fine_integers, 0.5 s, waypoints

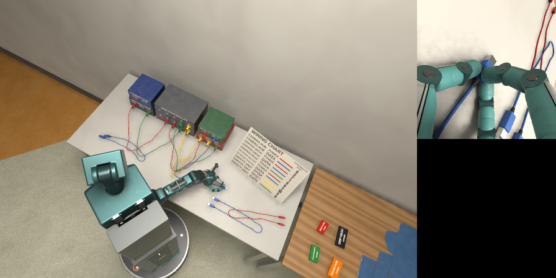R -54 -516 818, -68 -48 -56, -73 55 41, 6, tips 0 -16 151, 2 1 146, -14 8 151. Base. Camera -364 -35 2449, 34 -33 -88, -58 -81 8
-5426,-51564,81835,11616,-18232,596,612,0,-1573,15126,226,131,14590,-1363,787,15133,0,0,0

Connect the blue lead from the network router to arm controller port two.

-5216,-51331,83299,11584,-18314,402,0,0,-731,14802,208,120,14635,-270,141,14596,4,0,-4
